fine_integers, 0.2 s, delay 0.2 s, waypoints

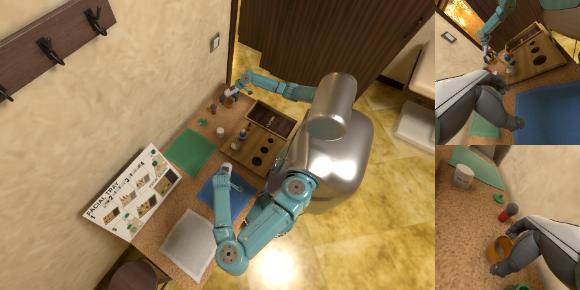R 570 -313 45, 0 0 -100, 77 64 0, 76, tips 15 2 125, 21 93 126, 4 93 126. L 330 200 163, 0 0 -100, -35 94 0, 70, tips 15 -4 125, 21 -89 126, 4 -90 125. Base. Camera 198 559 1223, 21 -41 -89, -88 -48 1
56969,-31300,4489,13288,28454,-13,7572,1501,226,12472,2142,9304,12574,400,9292,12550,32955,19981,16290,-5516,30878,-17,7035,1497,-427,12451,2117,-8947,12563,431,-8977,12544,0,0,0

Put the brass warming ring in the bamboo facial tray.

57078,-31266,3898,13335,28460,15,7498,1516,200,12497,2139,9304,12569,400,9139,12502,32984,19984,16265,-5537,30865,-3,7034,1508,-464,12448,2114,-8983,12561,429,-8927,12543,0,0,0
